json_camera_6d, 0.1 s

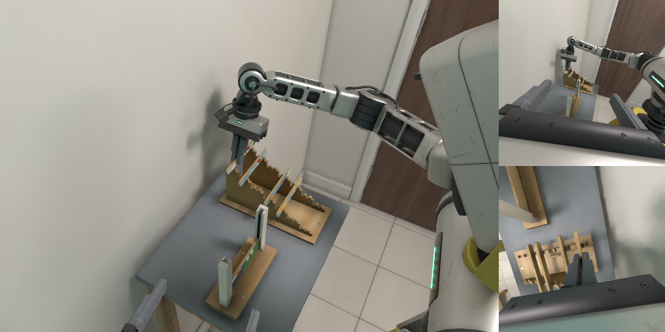R -30 -21 1000, -17 85 50, -87 -36 32, 5. L -54 171 482, 25 -49 83, 95 27 -13, 110. Base. Camera 1685, 3 -71 -70
{"right": {"position": [-0.030, -0.021, 1.000], "rotation": [-0.455, 0.381, -0.805, -0.875, -0.361, 0.324], "gripper": 0.005}, "left": {"position": [-0.054, 0.171, 0.482], "rotation": [0.166, -0.828, -0.536, 0.954, 0.273, -0.126], "gripper": 0.110}, "base": [0.000, 0.000, 0.000]}

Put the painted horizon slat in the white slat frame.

{"right": {"position": [-0.023, -0.033, 0.983], "rotation": [-0.448, 0.384, -0.808, -0.879, -0.356, 0.318], "gripper": 0.000}, "left": {"position": [-0.054, 0.171, 0.481], "rotation": [0.166, -0.828, -0.536, 0.954, 0.273, -0.126], "gripper": 0.110}, "base": [0.000, 0.000, 0.000]}
